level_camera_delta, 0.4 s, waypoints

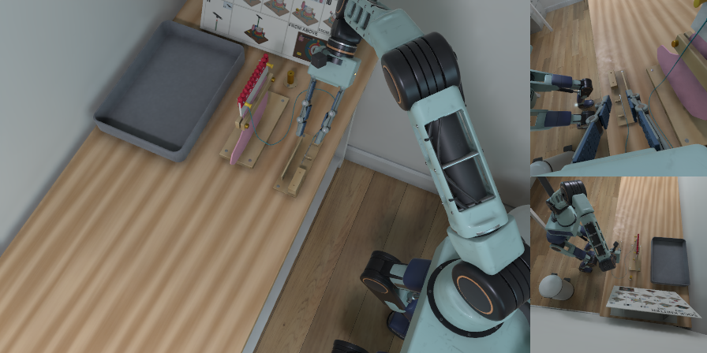R 81 956 594, -31 74 -60, -89 -1 45, 35. Base. Camera 1825, -2 89 45, 100 3 0

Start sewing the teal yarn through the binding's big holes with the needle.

R499532496484502508500 B500500500
